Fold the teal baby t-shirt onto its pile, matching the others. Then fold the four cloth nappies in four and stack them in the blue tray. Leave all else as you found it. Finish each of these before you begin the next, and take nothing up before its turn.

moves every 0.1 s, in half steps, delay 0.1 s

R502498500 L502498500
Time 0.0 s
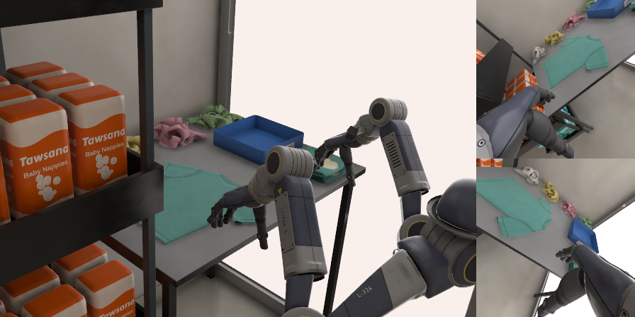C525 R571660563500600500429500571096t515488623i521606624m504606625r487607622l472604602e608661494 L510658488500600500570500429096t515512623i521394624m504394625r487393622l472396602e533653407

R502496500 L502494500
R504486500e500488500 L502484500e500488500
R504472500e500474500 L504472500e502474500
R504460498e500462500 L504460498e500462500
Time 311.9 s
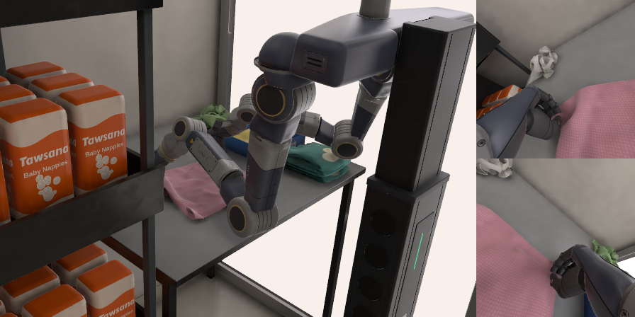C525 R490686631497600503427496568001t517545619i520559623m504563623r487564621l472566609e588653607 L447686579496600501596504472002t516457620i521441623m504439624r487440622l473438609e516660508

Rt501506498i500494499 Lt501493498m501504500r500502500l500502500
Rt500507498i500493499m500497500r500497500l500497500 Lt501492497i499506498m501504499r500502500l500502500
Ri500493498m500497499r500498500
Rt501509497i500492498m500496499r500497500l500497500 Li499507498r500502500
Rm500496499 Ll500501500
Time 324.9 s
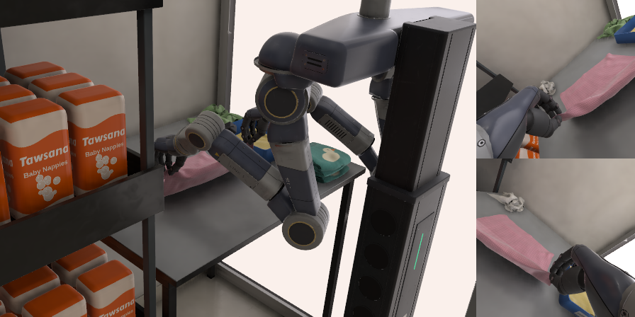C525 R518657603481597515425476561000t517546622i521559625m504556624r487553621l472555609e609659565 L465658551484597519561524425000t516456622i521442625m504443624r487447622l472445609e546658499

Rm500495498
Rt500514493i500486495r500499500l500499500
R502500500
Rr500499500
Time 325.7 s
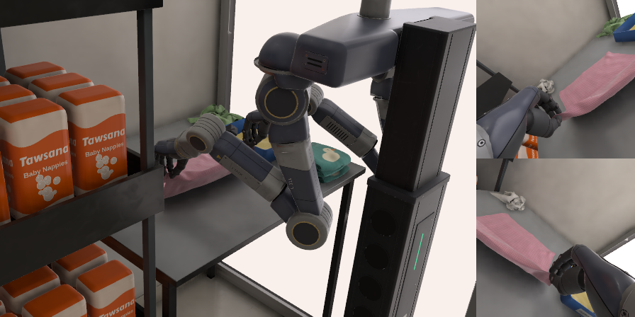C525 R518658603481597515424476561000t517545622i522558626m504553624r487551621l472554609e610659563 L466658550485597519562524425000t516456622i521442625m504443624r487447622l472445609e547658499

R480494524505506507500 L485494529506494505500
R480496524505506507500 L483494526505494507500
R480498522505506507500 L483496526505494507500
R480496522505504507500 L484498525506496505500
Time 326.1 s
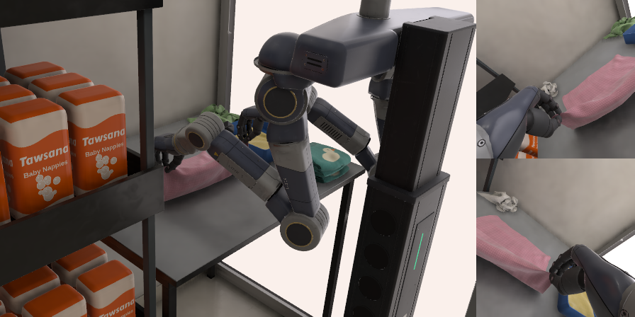C525 R513657608479596519428471564000t517545622i522558626m504553624r487551621l472554609e607660571 L462657557480596521564529429000t516456622i521442625m504443624r487447622l472445609e544658498

R480498522505502507500 L482498522508498505500
R480500522505502507500 L480500522507500507500
R480504522505500507500 L480504522507500507500
R480506520505500507500 L480506522505500507500
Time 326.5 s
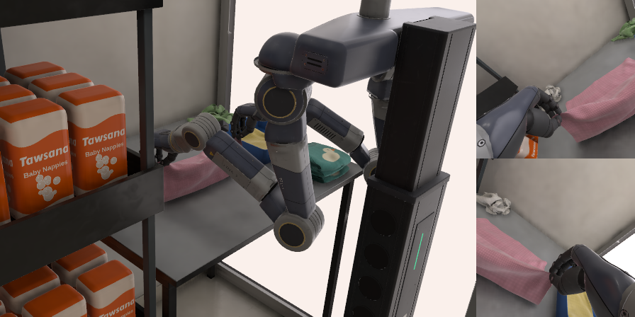C525 R508657614475594524431465564000t517545622i522558626m504553624r487551621l472554609e605661578 L457657562476594525564535431000t516456622i521442625m504443624r487447622l472445609e541659498

R480508520507500507500 L480508522505500507500
R480512522507500507500 L480512522507500507500
R482514522505500507500 L480514520507500507500
R482514520505500507500 L480514520507500507500
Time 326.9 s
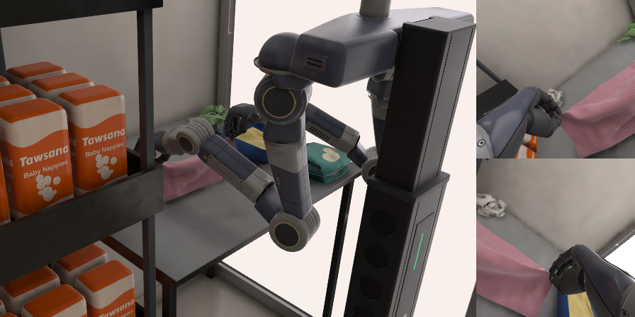C525 R503659619470591528433459562000t517545622i522558626m504553624r487551621l472554609e605661580 L452659567472591530562541433000t516456622i521442625m504443624r487447622l472445609e539660499

R482516520505500507500 L482516520506500505500
R482518520505500507500 L482518518506500505500
R482520518508500505500 L482520518507498507500
R482522516508500505500 L484522517507498507500
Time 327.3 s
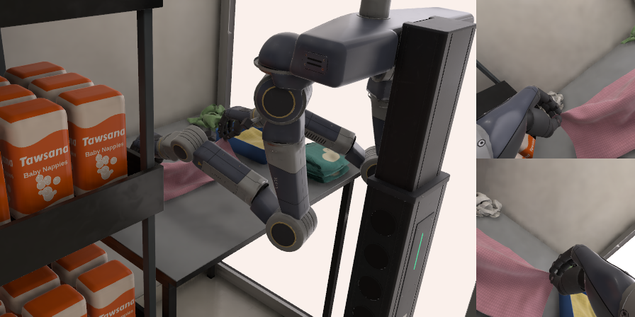C525 R498663624466589531435454561000t517545622i522558626m504553624r487551621l472554609e605661580 L447663572469589534560546435000t516456622i521442625m504443624r487447622l472445609e538660499

R484524517505500507500 L486524517506500505500
R486526517 L484526517504500504500
R486528517502500502500t500514494 L484528517
R486528515502500502500 L486528515
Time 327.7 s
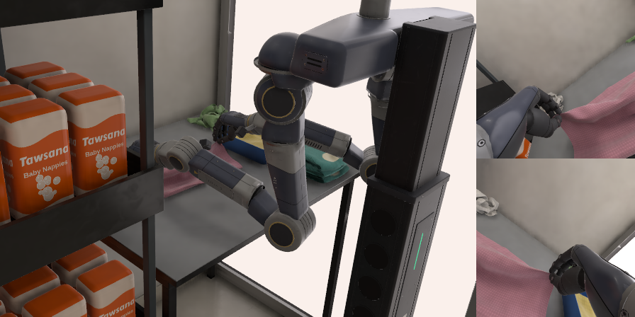C525 R494669628463586534437450559000t517546622i522558626m504553624r487551621l472554609e604661582 L443669576465586537559551437000t516456622i521442625m504443624r487447622l472445609e537660499

R487530513 L487530513
R487534513500500500500 L489534513
R489536513498500498500 L489536513500500500500
R493530509l501499500 L491530509498500498500
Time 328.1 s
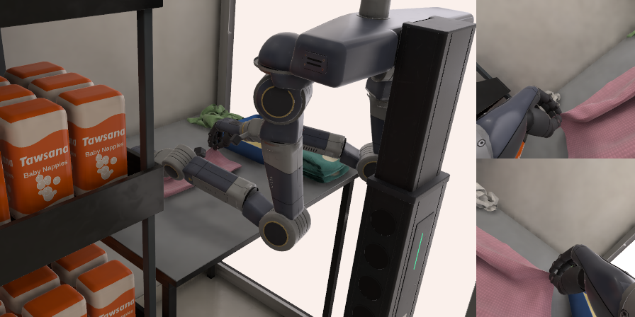C525 R491676631463586535437449558000t517546622i522558626m504553624r487551621l472554609e603660585 L440676579465586537559551437000t516456622i521442625m504443624r487447622l472445609e534660500

R498516504 L498516504
hold
hold
hold
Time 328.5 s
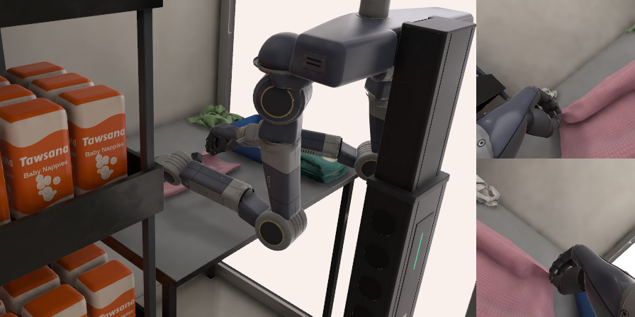C525 R490680632464587534436450559000t517546622i522558626m504553624r487551621l473553609e603660587 L438680581466587536559550437000t516456622i521442625m504443624r487447622l472445609e532660500

L500498500
hold
hold
R500500504493500493500e492494535 L500500502494500495500
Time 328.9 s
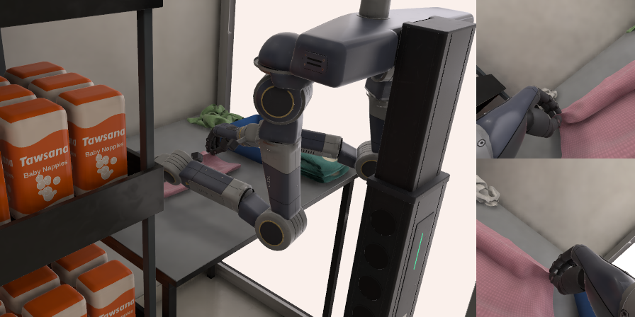C525 R490680632464587534436450559000t517546622i522558626m504553624r487551621l473553609e603660587 L438680581466587536559550437000t516456622i521442625m504443624r487447622l472445609e532661500

R495504506487500487500 L495502506487500489500
R495506508485500484500 L493506507483500484500
R495506508485500484500 L493506505483500484500
R495502508485500484500 L494504503483500486500
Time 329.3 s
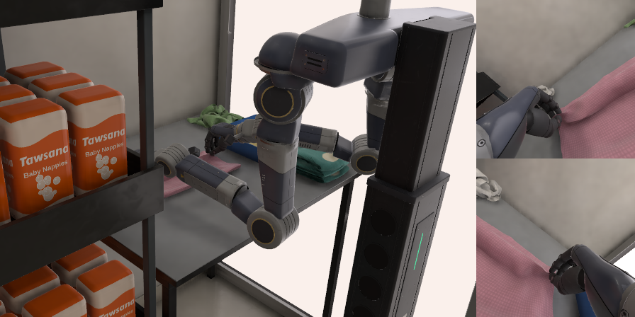C525 R489681633471592528433460562000t517546622i522558626m504553624r487551621l473553609e600658596 L437681582472592529563540433000t516456622i521442625m504443624r487447622l472445609e527661502

R495502506485500484500 L494502503485500486500
R495502506487500487500t500509496i499490496m501499499r500502500l499502500 L493502505487500489500t501494498i499507498m500503499r500498500l500499500
R495502510489500489500t498497501i499497499m501503501r500506500l500505500 L493502507489500491500t500505501i499500500m500498500r500493500l500494500e457494508
R495502510489502491500t498485502i499505499m500510501r501508499l500509500 L493500507489500491500t499513503i500495501m500494501r500492499l500491500e459494508
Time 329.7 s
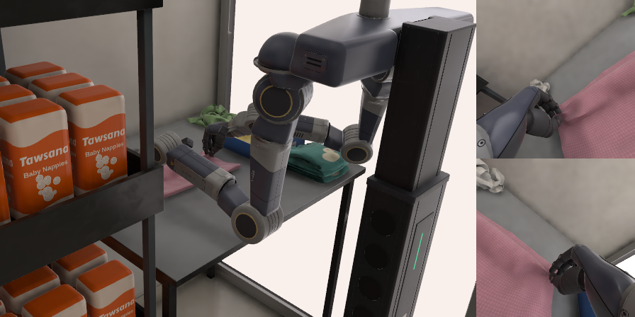C525 R488682635481597518429474566000t517546622i522558626m504554624r487551621l473553609e594655605 L436682583482597519566526430000t516456622i521442625m504443625r487447622l472444609e518660505

R493500507491502491500t497487503i499502500m500507502r500508500l500506500 L491500505491498491500t499513503m500495501r500492500
R493500509491502491500t498481502i500511500m500513501r500512500l498513500 L493500509491498491500t499515502i500490501m500491501r500490500l500491500
R493500509491500491500t500493500i500504500m500504500r500506501l500507500 L491502507489498491500t500505500i500497500m500498500r500496500l500496500
R495500510491500489500t500489500i500510500m500510500r500511500l500510500 L491500507491500491500t500510500i500491500m500491500r500490500l500490500
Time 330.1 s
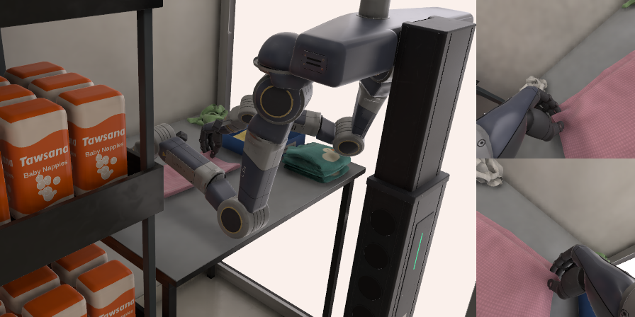C525 R487683636489599511429485568016t515532625i521562625m504563626r488562621l472562610e589652611 L434683584489599511568516429018t515470625i521436626m504436626r487436622l472435609e510659507

R493500509491502491500t500499500i500502500m500501500r500503500l501503500 L491500507491500491500t500501500i500499500m500499500r500498500l500498500
R489498513493502493500t500493500i500507500m500507500r500508500l500508500 L487498511493498493500t500507500i500493500m500492500r500493500l500493500
R484498519t500497500i500503500m500502500r500503500l500504500 L482498516t500502500i500498500m500498500r500499500l500498500
R484498521498502498500t500495500i500505500m500505500r500505500l500506500 L482498520498498498500t500506500i500494500m500494500r500495500l500494500
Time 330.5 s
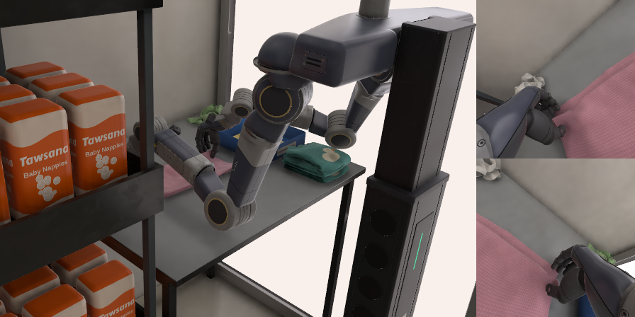C525 R485683639496600504428494569031t515524624i521570625m504570625r488570621l472572610e584648616 L432684586496600504570506428030t515476625i521431626m504431626r487430622l472428609e503656510

R482498520 L482498520t500502500i500498500m500498500r500498500l500498500
R482498522498502500500t500497500i500503500m500504500r500503500l500504500 L480496518498498498500t500504500i500496500m500496500r500496500l500496500
R484494521498500500500t500497500i500503500r500503500 L480494518
R488480515500494500500i500502500 L486478515500506500500t500503500r500497500
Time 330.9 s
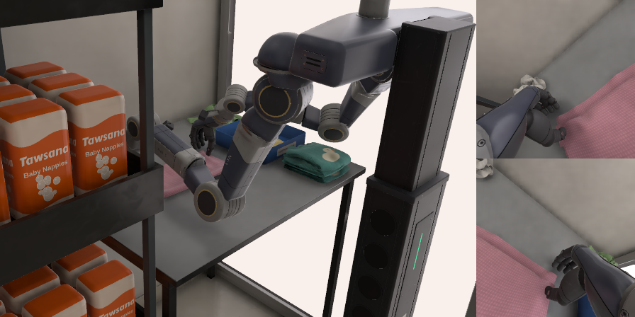C525 R480683644497600503429496570041t515519624i521575625m504575626r488575621l472578610e579645619 L427683590497600503571504429040t515480625i521426626m504425626r487425622l472423609e497654514

R493462509502490500500m500501500e494480522 L493462509502512502500i500499500m500499500l501499500
R495454508502488502500 L493454505502514502500
R497454506502486502500 L496452504502514502500l500499500
R505456494502480502500 L509456493502518502500
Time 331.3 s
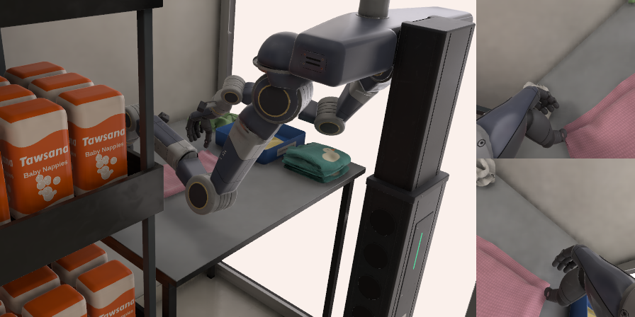C525 R478677646497600503425496566045t514517624i521577625m504577626r488577621l472579610e577641622 L424677593497600503566504425045t514483625i521423626m504423626r487423622l473421609e492651516

R514458481500474502500 L520458480502524500500
R518458476500472502500 L525460474502528500500
R520458476500472500500 L525458474502528500500
R520460476500472500500 L525458474500528500500
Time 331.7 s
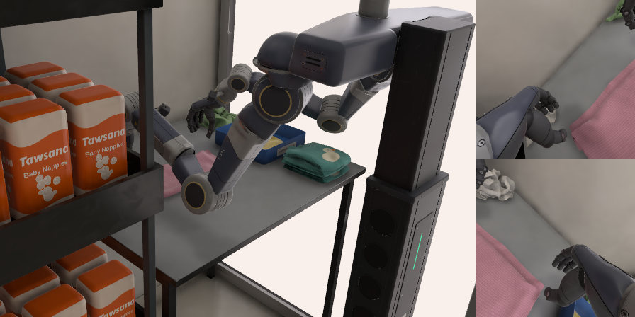C525 R480667644495600503414494551045t514517624i521577625m504577626r488577621l472579610e580641625 L427668590497600505552506415045t515483625i521423626m504423626r487423622l472420609e490650514

R518460476500474500500 L525458474500528500500
R518460478500474500500 L525460474500528500500
R516462477500474502500 L524462476500526500500
R511476487500484502500 L516476485500516498500
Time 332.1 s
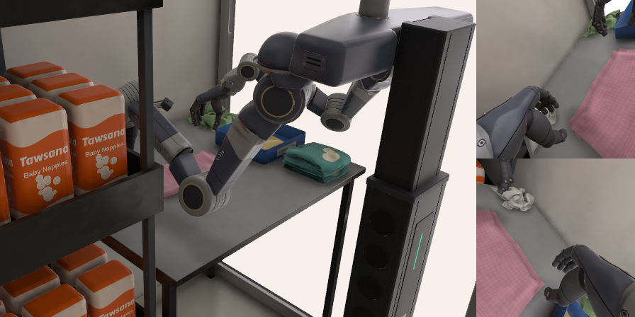C525 R483659638494600502406494533045t514517624i521577625m504577626r488577621l472579610e583640627 L433659585497600506532507406045t515483625i521423626m504423626r487423622l472420609e489650512

R505490494e503492510
Re499494508 L502500498
R502500500
R502504498t501500500m500499500r500499500 L502502500500498500500r500501500l500501500
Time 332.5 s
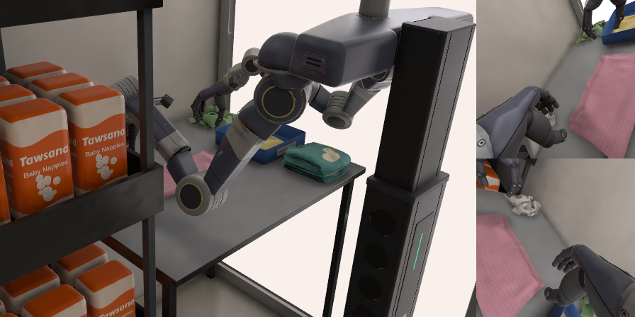C525 R485656637493600502404493526045t514517624i521577625m504577626r488577621l472579610e585639628 L435656583498600506525507404045t515483625i521423626m504423626r487423622l472420609e487649512

R497520494500508498500 L505518507500490500500
R489538489498516496500t500501500l500499500 L511538515498482500500t500499500i500501500m500501500l500502500
R485546486498520498500t500506500i500497500m500499500r500499500 L514546517496480500500r500501500
R485546488498522498500t500502500i500498500m500498500r500498500l500498500 L514548517496480500500i500502500r500502500l500502500
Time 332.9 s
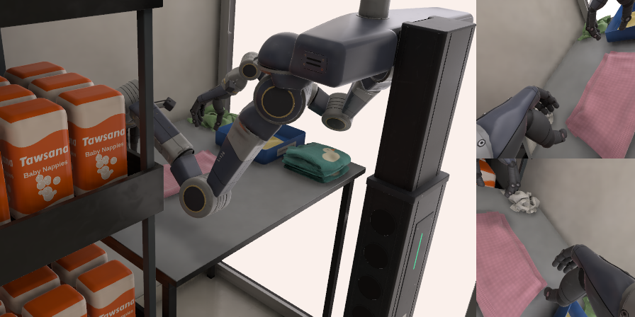C525 R484660636495600501405495531045t515517624i521577625m504576625r488577621l472579610e583640627 L435660584498600506532506406045t515483625i521423626m504423626r487423622l472421609e490651512

R487548489498522498500t500506499i500497499m500497499 L514548517498480500500t500498500m500502500
R487548489500520498500t500501500i500499500m500499500r500498500l500498500 L514546519498480500500t500499500i500502500m500501500r500502500
R487548487500520496500t500499500m500499500 L512546517496480500500t501494499i500504499m500502499l500501500
R487544489500520496500 L512546517496480500500t500498500i500501500m500501500
